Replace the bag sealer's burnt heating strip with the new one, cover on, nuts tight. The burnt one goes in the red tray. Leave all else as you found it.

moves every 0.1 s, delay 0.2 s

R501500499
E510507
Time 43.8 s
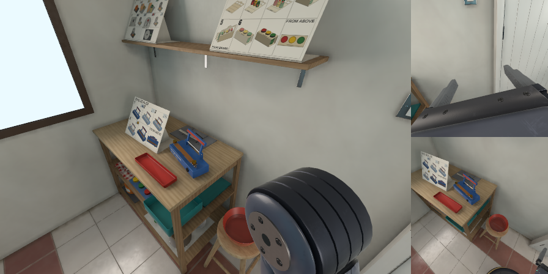C532 R577637309582511556557480421110e527546280 E528532

E535523
E568545
E597564
E612574
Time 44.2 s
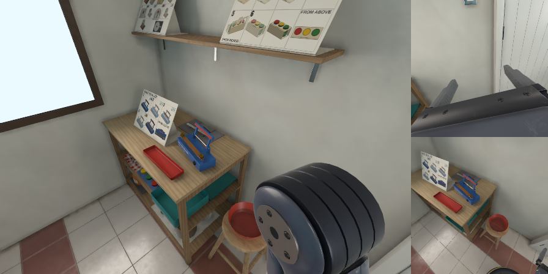C534 R581637308584511553554480419110e530546281 E533535

E607570
E584555
hold
hold
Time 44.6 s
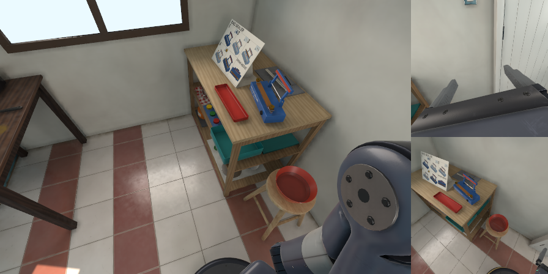C551 R606629267599511510512480403110e548538266 E559553

hold
hold
hold
hold
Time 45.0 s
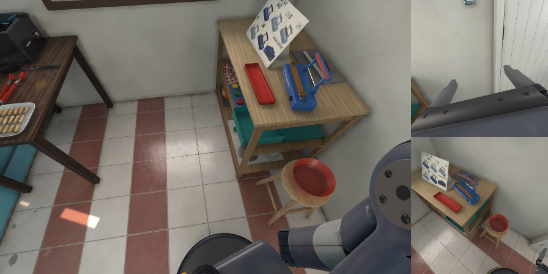C557 R607622247599511494496480402110e550531256 E566557

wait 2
B500503499
B500508499
B500513498
B500517497
B501522496
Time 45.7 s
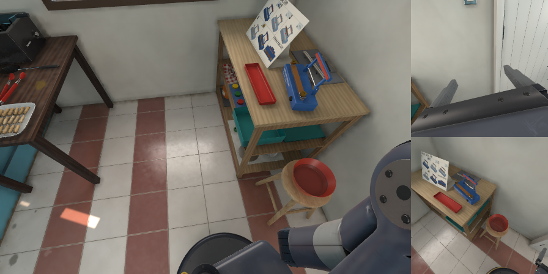C557 R607622248599511493496480402110e550531257 E566557

B501527496
B501531495
B501535494
B501539493
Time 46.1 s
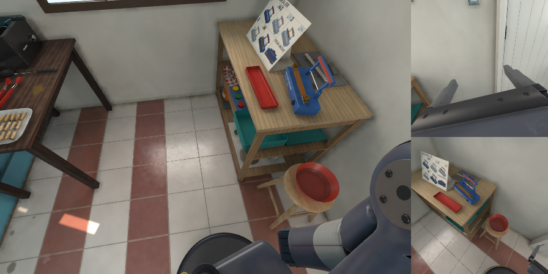C557 R610628252599511494497480402110e553538260 E566557

B501544492
B501547492
B501551492
B501554491
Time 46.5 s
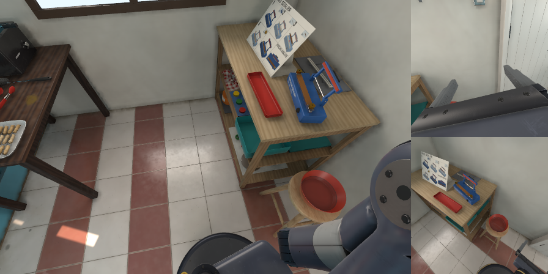C558 R611633252599511493496480402110e553542261 E566557

B501558490
B502560490
B502563489
B502565489
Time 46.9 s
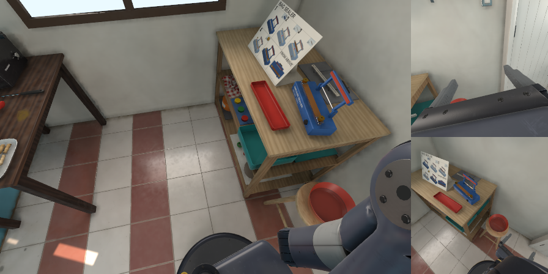C557 R610631257599511493496480402110e551540269 E566557

B502568488
B502570488
B502571488
B502572488
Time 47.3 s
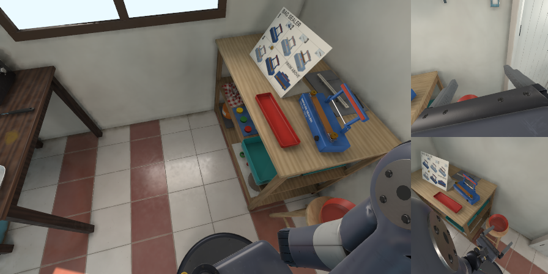C557 R609628257599511494496480402110e550537269 E566557

B502573488
B502574487
B502576487
B502575487
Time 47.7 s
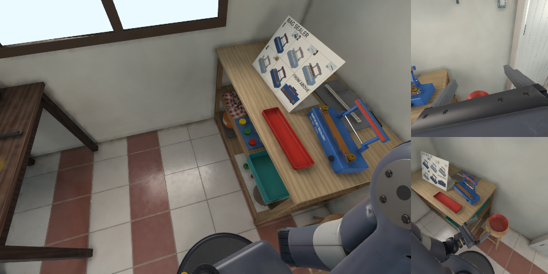C557 R610628253599511494497480402110e553537261 E566557

B502574488
B502573488
B502572488
B502571488
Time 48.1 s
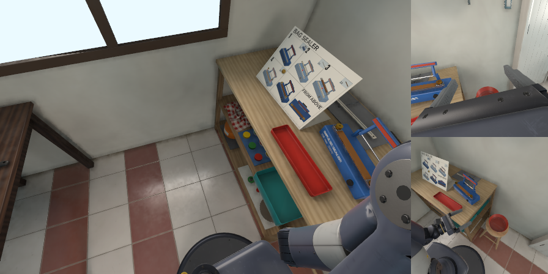C557 R608629252599511495497480402110e551539261 E566557

B502570488
B502569488
B502565489
B502563489
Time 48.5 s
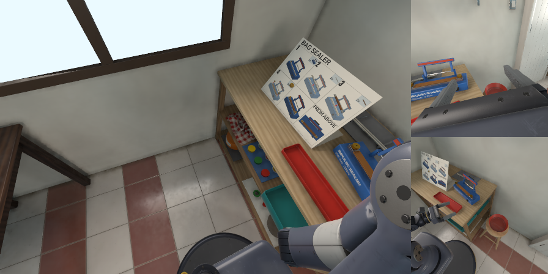C557 R608628249599511494496480402110e550537257 E566557

B501561489
B501558490
B501554491
B502552491
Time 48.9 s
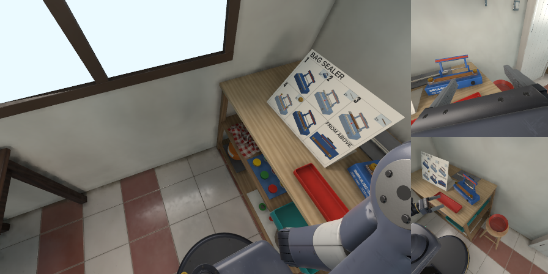C557 R610629252599511493496480402110e553538260 E566557

B501548492
B501543493
B501539493
B501536494
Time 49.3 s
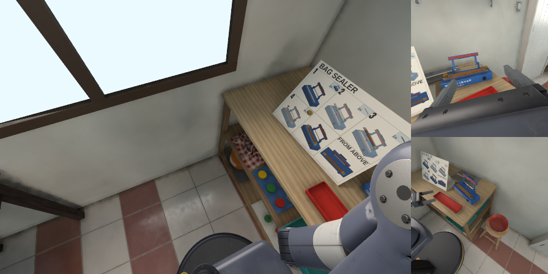C557 R605627253599511493496480402110e548536261 E566557

B501531495
B501527495
B500523496
B500518497
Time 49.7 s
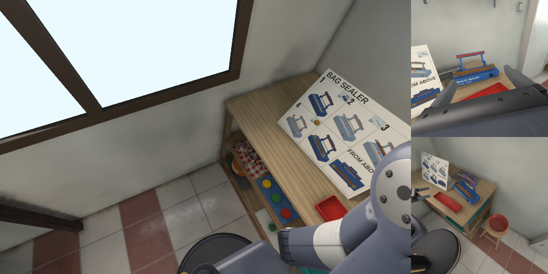C557 R607627251599511494496480402110e550536260 E566557

B500513498
B500508499
hold
hold
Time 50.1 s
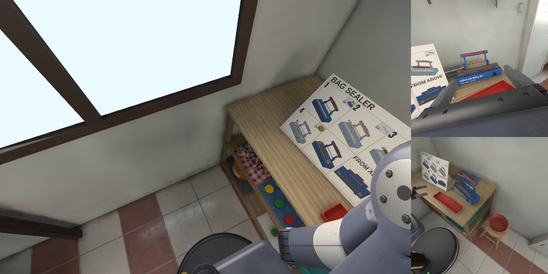C557 R610627251599511494497480402110e553536259 E566557

hold
hold
hold
E488500
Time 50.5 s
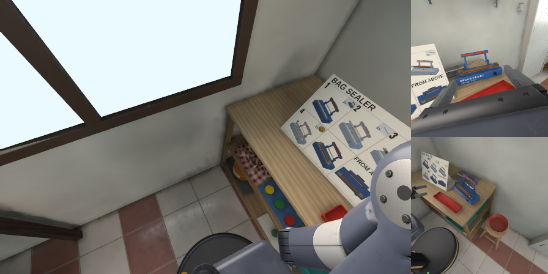C557 R610627251599511495497480402110e553537259 E566557

E465499
E435498
E404497
E378496
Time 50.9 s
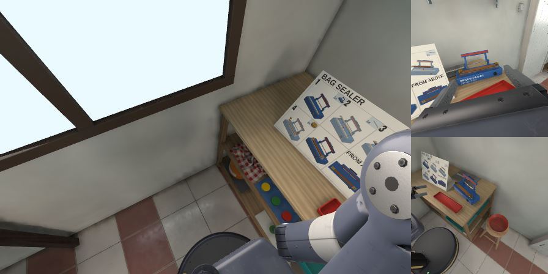C557 R604627254599511499501480402110e546536260 E561557

E357495
E344495
E341495
E347495
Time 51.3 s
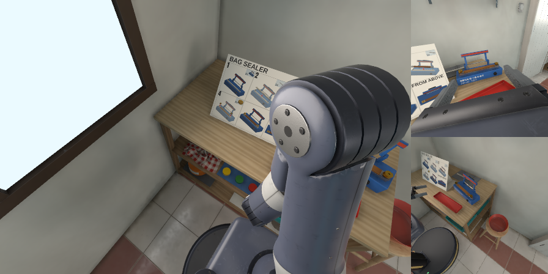C556 R583628299589511545546480414110e529537277 E531556

E361495
E382496
E410497
E443498
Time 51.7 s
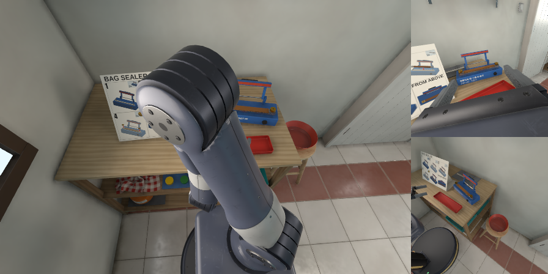C555 R523630340541511590590480461110e495539289 E493555

hold
hold
hold
hold
